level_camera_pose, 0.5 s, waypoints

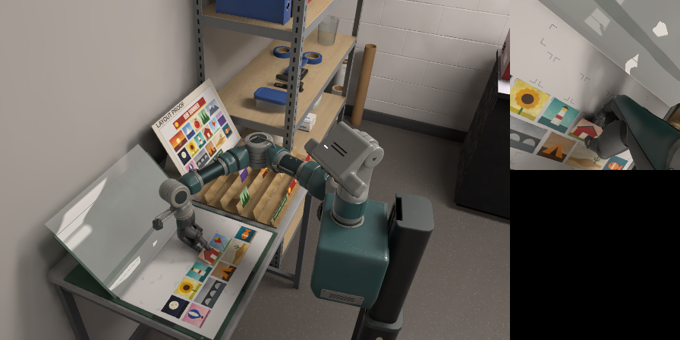R -133 1053 926, 72 62 -31, -51 77 39, 11, tips 15 28 125, 15 66 125, 7 44 71, -10 41 63, -21 39 56. Base. Camera 1084, 2 62 78, 100 -3 0
R467763481572562469449577539011t500500500i500500500m500500500r500500500l500500500 B500500500

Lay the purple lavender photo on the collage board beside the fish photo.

R460761485566569472443571541009t500502500i499498500m499500503r500500503l500500503
